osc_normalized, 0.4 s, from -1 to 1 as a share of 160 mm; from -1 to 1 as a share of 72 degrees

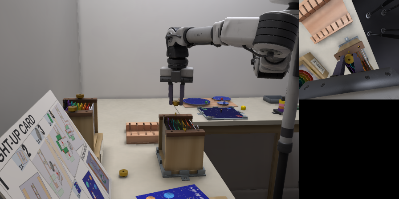R 559 89 197, -1 0 -100, -100 -2 1, 25. Base. Camera 455 1110 454, 19 -95 -24, -98 -19 1

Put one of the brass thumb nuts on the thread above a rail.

[0.001, -0.004, -0.037, 0.000, 0.000, 0.000, 0.99, 0.000, 0.000, 0.000]
